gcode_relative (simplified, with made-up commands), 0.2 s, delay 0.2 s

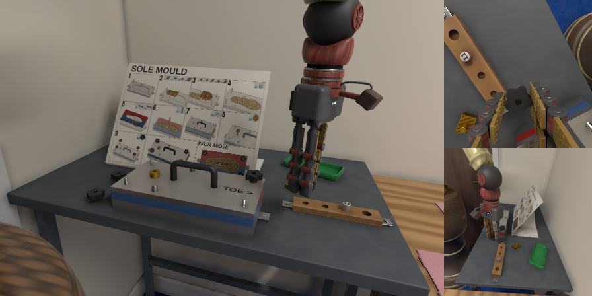R 502 -318 90, 0 0 -100, -84 54 0, 33. Camera 17 -252 320, 92 19 -35, 21 -98 3

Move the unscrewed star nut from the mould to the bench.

G91 G1 X34.7 Y-18.6 Z-8.3 A0.1 B0.1 C-21.8 S23.1
